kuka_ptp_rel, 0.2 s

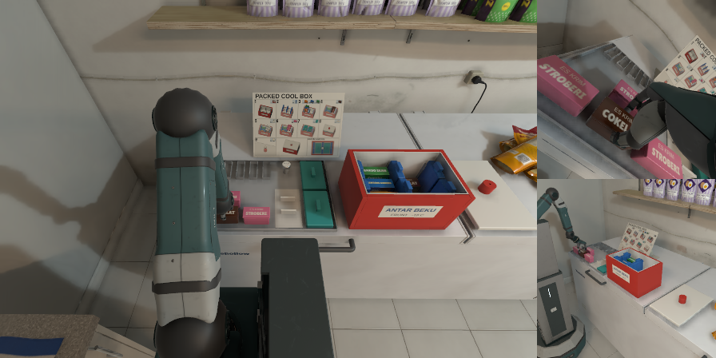R joints 87 43 128 -27 5, 106 -461 66, 5 2 -100, -1 -100 -2, 27, tips 15 17 124, 16 74 126, 6 44 69. Torso joints 755. Base. Head -90 48. Camera -60 93 865, 0 -67 -74, -100 0 0

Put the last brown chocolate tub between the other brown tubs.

PTP_REL {A1 0.06, A2 -4.30, A3 1.50, A4 2.81, A5 -0.04}
GRIP(11.7)
SET_middle({middle_x 0.0, middle_y 0.0, middle_z -1.7})
